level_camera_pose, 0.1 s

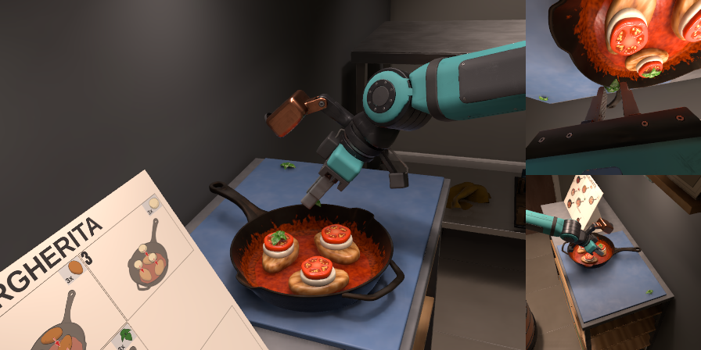R 50 416 754, -58 78 22, -35 0 -94, 24. Camera 518, -4 44 90, 100 8 0
R512604438442578522465500406024

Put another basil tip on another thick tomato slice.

R520606428445579527456500410019
